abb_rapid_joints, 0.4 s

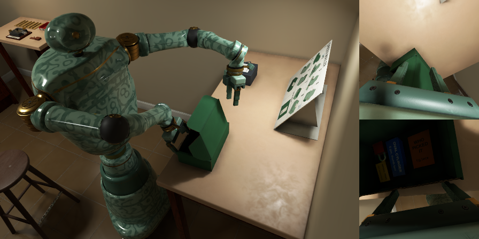R joints 98 -9 -122 96 -130 59 -84, 377 123 45, 26 23 -94, 14 -97 -20, 110. L joints 82 55 -70 85 128 -109 115, 525 323 199, 5 -24 -97, 77 -61 19, 56. Torso joints 382. Base. Camera 911 -503 983, -47 55 -69, 83 55 -12
T_ROB_R: MoveAbsJ [97.6,-9.1,-121.9,95.8,-129.9,59.0,-83.7], vmax, fine, tool0;
T_ROB_R: g_MoveTo 110.0;
T_ROB_L: MoveAbsJ [81.9,55.0,-69.6,84.9,127.8,-109.2,114.7], vmax, fine, tool0;
T_ROB_L: g_MoveTo 56.3;
Set_torso [381.9];
Set_base [0.0,0.0,0.0];

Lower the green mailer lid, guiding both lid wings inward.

T_ROB_R: MoveAbsJ [97.4,-7.3,-122.1,92.3,-126.2,56.7,-89.1], vmax, fine, tool0;
Set_base [0.0,0.1,0.0];
